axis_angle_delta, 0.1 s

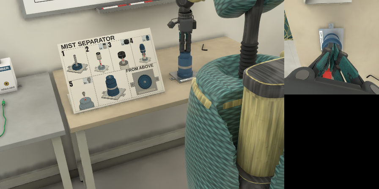R 676 -136 151, 0 0 -100, 95 -30 0, 3. Base. Camera -585 515 700, 83 -27 -49, -35 -94 -6

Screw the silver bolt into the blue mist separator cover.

position: -0.1 0.1 0.0; rotation: 0.00 0.00 1.00 12.5; gripper: 1.9
base: 0.0 0.0 0.0
